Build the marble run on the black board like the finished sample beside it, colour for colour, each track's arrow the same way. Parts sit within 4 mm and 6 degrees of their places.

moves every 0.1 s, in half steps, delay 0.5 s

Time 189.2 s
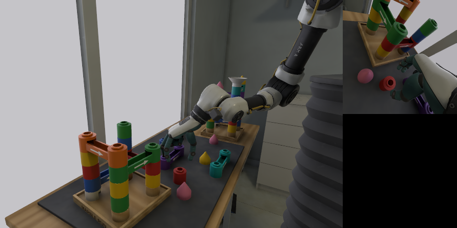C515 R505577399500600500400500496056t515511624i524582626m507583625r490540566l479539560e600525439

R499498496
R498498497
hold
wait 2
R499516496
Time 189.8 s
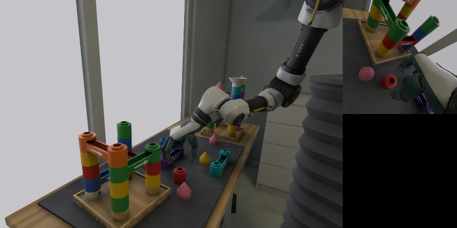C515 R506578399500600500400500497056t515511624i524582626m507583625r490540566l479539560e601526438

R499536496
R501546497
R501542497
R501534497
R501526497
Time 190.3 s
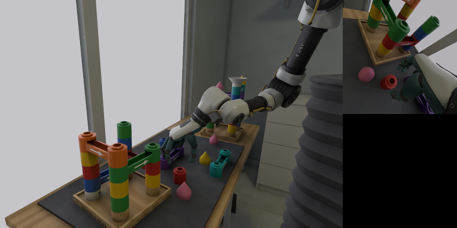C515 R506578399500600500400500497056t515511624i524582626m507583625r490540566l479539560e601526437

R500514500
R500508500
hold
R501500497
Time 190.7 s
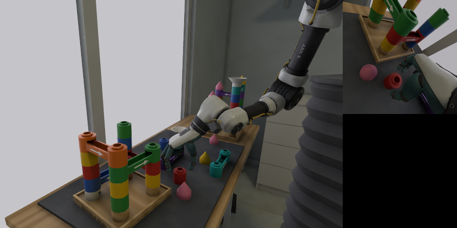C515 R505586399500600500400500497056t515511624i524582626m507583625r490540566l479539560e602528433

hold
hold
hold
Rt500512500i500488500m500488500
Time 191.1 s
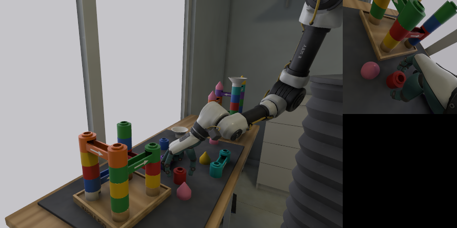C515 R505590399500600500400500497056t515511624i524582626m507583625r490540566l479539560e602529432

hold
Rt500502500i500496500m500496500
Rt501508498i500497499m500498499r500500499l500500499
Rt502518496i499493498m499494498r500500497l500500497
Rt503529492i499486497m499487496l501500497
R499488498t502527492i498485497m499486496r500500497
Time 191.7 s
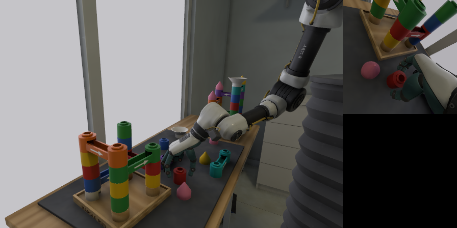C515 R505591399500600500400500497052t515513625i524580626m507580625r490540566l479539560e602529432

R499472498m500485496r500500497l501501498
R499446498t501523493i498487497m500487496l501500498
R498420497t501521495i499489498m500489497r500500497l500500498
R494400492t501518496i499491498m500491498r500500497l500500498
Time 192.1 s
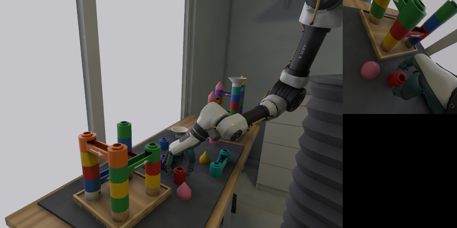C515 R505591399500600500400500497036t515522624i524573625m506573625r490540565l478539558e602529432

R487392487t501515497i499492499m500492498l500500498
R477390479t501512497i499494498m501494498r500501497l500501498
R468392473t500510498i499495499l500501498
R459398467t500509498m500495499
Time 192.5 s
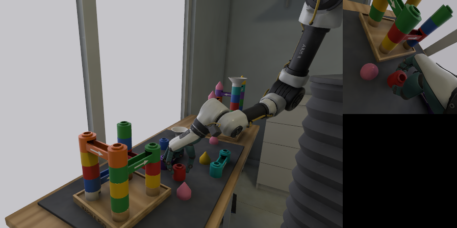C515 R505586399500600500400500497034t515523624i524572625m506572625r490540561l479540555e602528434

R450402461t500510498r499501499l500501499
R444414455t501512498m500494499
R441426450i499494499m500493498r499502499
R447446456
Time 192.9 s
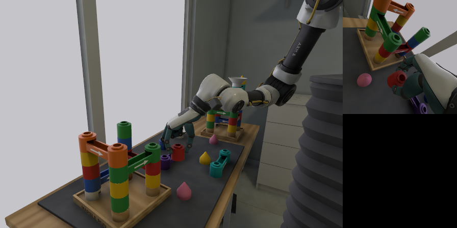C515 R503566397500600500400500497035t515523624i524572625m506573625r491540558l479540553e596525439

R460462464
R477480479
R492490491499500503500
hold
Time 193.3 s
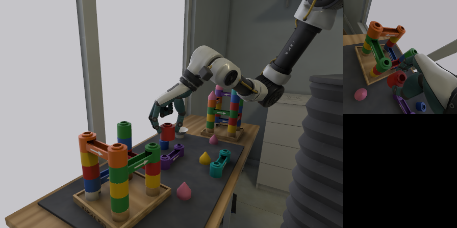C515 R494547390500600500400500497035t515522624i524572625m506573625r490542556l478541551e582526432

hold
Rt500511498i499495499m500494498
hold
hold
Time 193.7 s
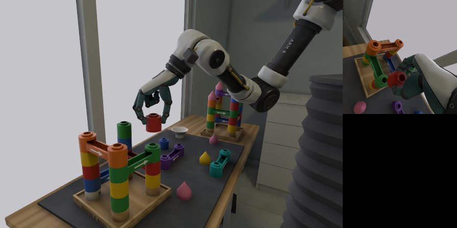C515 R485539383501600500400501497035t515522624i524572625m506573625r490543556l478541551e572526419

Rt500509498i499496499m501495499
R503498498t500508498m501496499
hold
hold
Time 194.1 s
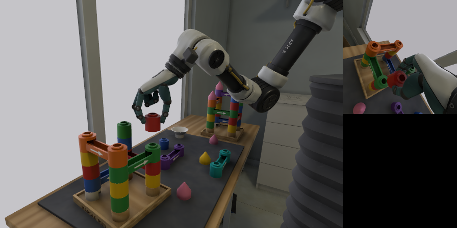C515 R485539383499600500400499497035t515522624i524572625m506572625r490543556l478541551e572527419

Rt500511498m500495498
Ri499495499
R501500497t501512498
R502510489502500499500m500494499
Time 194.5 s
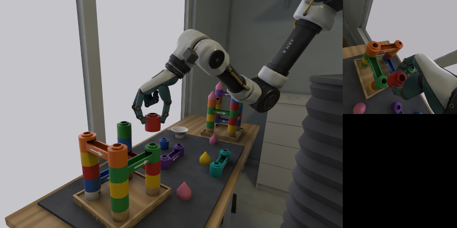C515 R485539383499600500400499497035t514522624i524572625m507573625r490543556l478541551e572527419

R503522479
R504530473t501512498
R503532479501500502500
R502528489
R502522496
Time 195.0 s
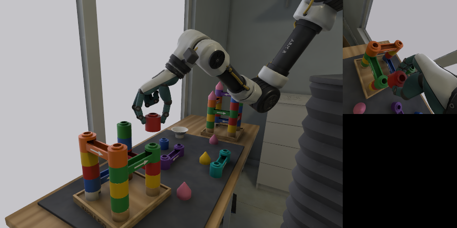C515 R485539383499600500400499497035t514522624i523572625m507573625r490543556l478541551e573527419

R502514499t501510498
R502510499
R502508499i500496499
R501508497m500495498
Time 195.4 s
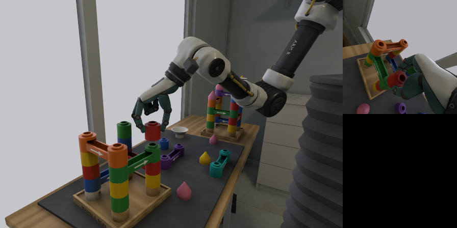C515 R485545379500600501400500497035t514522624i523572625m507573625r490543556l478541551e575529412

hold
hold
Rt502512498i499495500m500494499
R502498499
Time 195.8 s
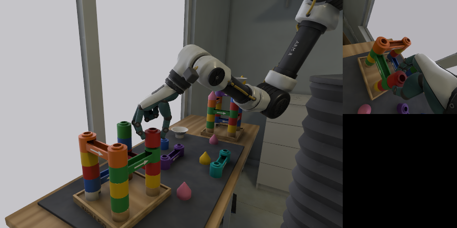C515 R485549379500600501400500497035t514522624i523572625m507573625r490543556l478541551e577530412

hold
Rt501506499i499498499m500497499
Rt499500500i500500499m500500499
Rt500498500i500502500m500502500
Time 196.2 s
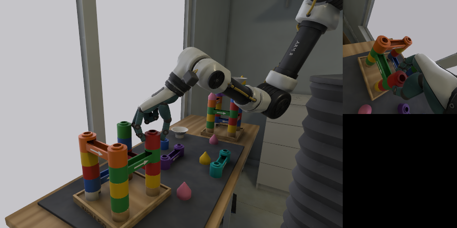C515 R485550379499600501400499497035t514522624i524572625m507573625r490543556l478541551e578530411

Rt500496500i500504500m500504500
Rt500490500i500510500m500510500r500499502l500499502
Rm500508500r501497503l500499504
Rr500498506l500499503
Rt501498500r500499504l501499505
hold
Rr500500502l501499504
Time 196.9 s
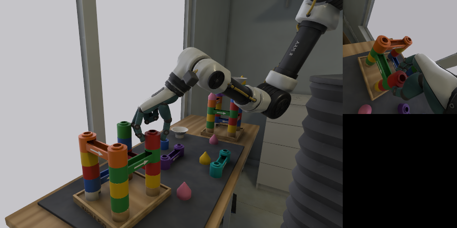C515 R485551379499600501400499497042t514519624i524575625m507576625r490543556l478541551e578530412

Rr500500502l500500502
Rr500500502
Rr500500502l500500501
Rr500500502
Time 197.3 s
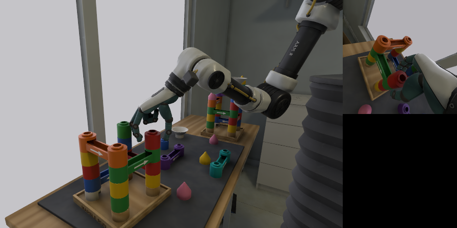C515 R485551379499600501400499497057t515511624i524582625m507583625r490540562l478540556e578530412

R502488499r500500502
R502472499
R501456502
R501450509500502500500
R504464531500508500500
R506488563500516500500
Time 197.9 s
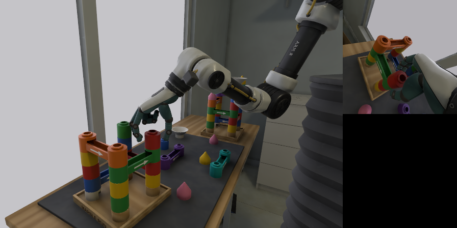C515 R485551379499600501400500497057t515511624i524583625m507583625r490540565l478539559e578530412

R510516587500522500500
R515534598500524500500
R519548598500526500500
R523556593500526500500
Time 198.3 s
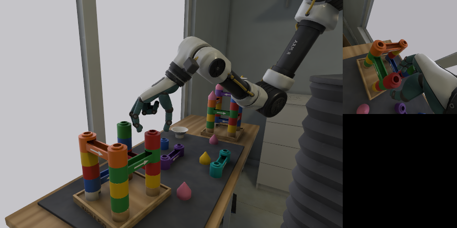C515 R485543380499600501400499498057t515511624i524583625m507583625r490540566l478539560e575529413

R526560586500526500500
R527564581500524500500
R529568579500524500500
R530572578500524500500
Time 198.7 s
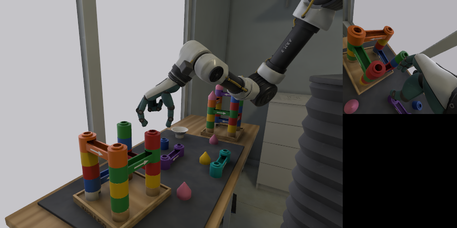C515 R487547398500600501401499513057t515511624i524583625m507583625r490540566l478539560e576524432

R530570574500524500500
R530568567500522500500
R525556556500518500500
R519542540500512500500
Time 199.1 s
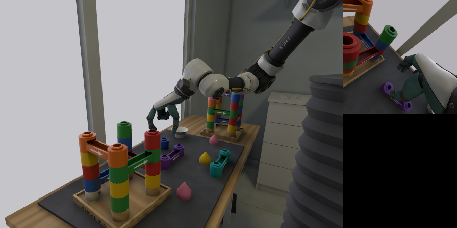C515 R492560415500600500404500529057t515511624i524583625m507583625r490540566l478539560e583515450

R512522521502506499500
R504508507
hold
hold
